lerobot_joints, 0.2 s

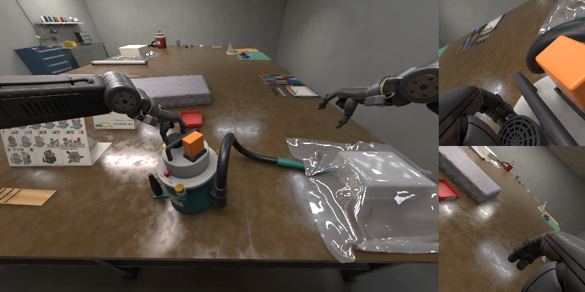R joints 117 76 -94 106 85 -60 21, 547 -345 353, 26 5 -97, 95 19 26, 72, tips 13 -3 104, 20 81 105, 5 81 105, -9 34 56, -18 33 50. L joints 130 49 -122 109 101 -47 21, 525 146 280, 0 0 -100, -81 59 0, 49, tips 13 -9 105, 20 -71 106, 5 -71 105, -9 -36 47, -18 -35 43. Torso joints 753. Base. Head 0 40. Camera 138 -1 573, 76 0 -65, 0 -100 0
{"right_j1.pos": 117.0, "right_j2.pos": 76.3, "right_j3.pos": -94.4, "right_j4.pos": 105.6, "right_j5.pos": 84.6, "right_j6.pos": -59.8, "right_j7.pos": 21.4, "right_grip.pos": 89, "right_thumb_x.pos": 12.6, "right_thumb_y.pos": -3.2, "right_thumb_z.pos": 104.2, "right_index_x.pos": 20.1, "right_index_y.pos": 81.3, "right_index_z.pos": 105.4, "right_middle_x.pos": 4.8, "right_middle_y.pos": 81.3, "right_middle_z.pos": 104.9, "right_ring_x.pos": -8.7, "right_ring_y.pos": 34.1, "right_ring_z.pos": 55.5, "right_little_x.pos": -18.1, "right_little_y.pos": 32.6, "right_little_z.pos": 49.7, "left_j1.pos": 130.3, "left_j2.pos": 48.7, "left_j3.pos": -122.0, "left_j4.pos": 109.1, "left_j5.pos": 101.3, "left_j6.pos": -47.1, "left_j7.pos": 21.3, "left_grip.pos": 61, "left_thumb_x.pos": 13.1, "left_thumb_y.pos": -9.0, "left_thumb_z.pos": 104.6, "left_index_x.pos": 20.4, "left_index_y.pos": -70.7, "left_index_z.pos": 105.5, "left_middle_x.pos": 5.1, "left_middle_y.pos": -71.2, "left_middle_z.pos": 105.4, "left_ring_x.pos": -8.8, "left_ring_y.pos": -35.7, "left_ring_z.pos": 47.1, "left_little_x.pos": -18.3, "left_little_y.pos": -34.9, "left_little_z.pos": 42.8, "t1.pos": 753.4, "forward.pos": 0.0, "left.pos": 0.0, "turn_left.pos": 0.0, "pan.pos": 0.0, "tilt.pos": 40.2}

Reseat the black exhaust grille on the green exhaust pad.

{"right_j1.pos": 117.0, "right_j2.pos": 76.3, "right_j3.pos": -94.4, "right_j4.pos": 105.6, "right_j5.pos": 84.6, "right_j6.pos": -59.8, "right_j7.pos": 21.4, "right_grip.pos": 89, "right_thumb_x.pos": 12.6, "right_thumb_y.pos": -3.3, "right_thumb_z.pos": 104.2, "right_index_x.pos": 20.1, "right_index_y.pos": 81.4, "right_index_z.pos": 105.4, "right_middle_x.pos": 4.8, "right_middle_y.pos": 81.4, "right_middle_z.pos": 104.9, "right_ring_x.pos": -8.7, "right_ring_y.pos": 34.2, "right_ring_z.pos": 54.8, "right_little_x.pos": -17.7, "right_little_y.pos": 32.5, "right_little_z.pos": 49.1, "left_j1.pos": 130.2, "left_j2.pos": 48.8, "left_j3.pos": -122.0, "left_j4.pos": 109.4, "left_j5.pos": 101.0, "left_j6.pos": -46.9, "left_j7.pos": 21.5, "left_grip.pos": 43, "left_thumb_x.pos": 17.2, "left_thumb_y.pos": -50.9, "left_thumb_z.pos": 90.6, "left_index_x.pos": 18.1, "left_index_y.pos": -47.8, "left_index_z.pos": 101.5, "left_middle_x.pos": 4.9, "left_middle_y.pos": -49.6, "left_middle_z.pos": 99.4, "left_ring_x.pos": -9.0, "left_ring_y.pos": -35.9, "left_ring_z.pos": 47.0, "left_little_x.pos": -18.0, "left_little_y.pos": -34.9, "left_little_z.pos": 42.7, "t1.pos": 753.5, "forward.pos": 0.0, "left.pos": -0.1, "turn_left.pos": 0.0, "pan.pos": 0.0, "tilt.pos": 40.2}
